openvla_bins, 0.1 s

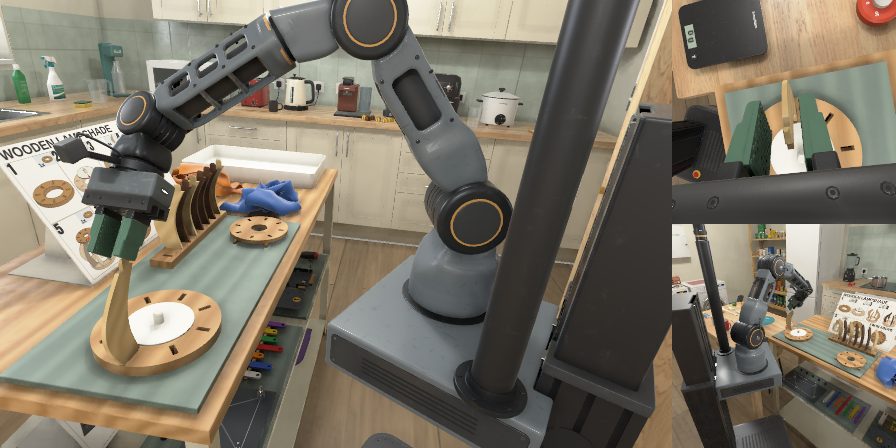R -297 32 525, -15 95 -27, -98 -12 13, 26. Base. Camera 466, 6 -91 -41

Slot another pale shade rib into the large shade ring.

126 122 135 127 141 133 70 128 128 128
